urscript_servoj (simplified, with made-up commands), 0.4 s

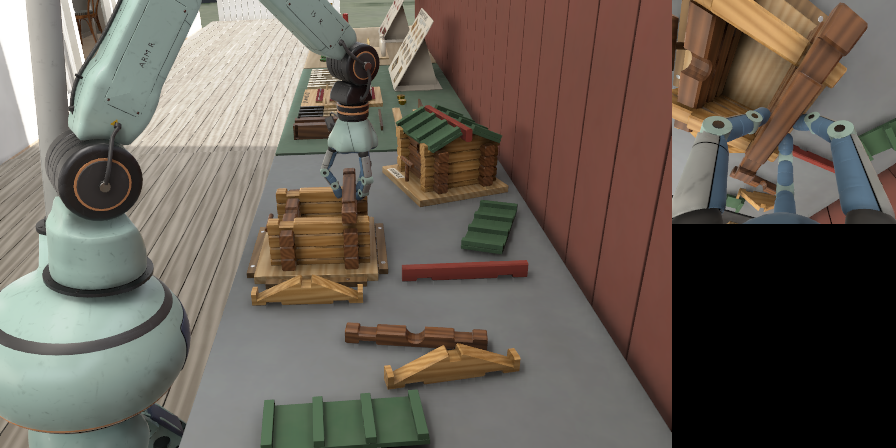R joints -9 19 108 0 46 34, 433 78 133, -3 2 -100, 91 -42 -3, 25, tips 0 -26 147, 12 11 144, -15 11 144. Torso joints 264. Base. Camera -27 -947 604, 34 83 -43, 92 -40 -5
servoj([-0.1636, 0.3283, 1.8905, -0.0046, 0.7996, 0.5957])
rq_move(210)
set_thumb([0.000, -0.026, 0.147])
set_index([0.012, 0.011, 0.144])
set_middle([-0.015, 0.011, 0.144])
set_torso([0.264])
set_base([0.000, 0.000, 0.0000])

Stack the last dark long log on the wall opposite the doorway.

servoj([-0.1514, 0.3625, 1.8956, 0.0151, 0.7634, 0.5693])
rq_move(237)
set_thumb([0.000, -0.017, 0.143])
set_index([0.009, 0.004, 0.142])
set_middle([-0.013, 0.008, 0.142])
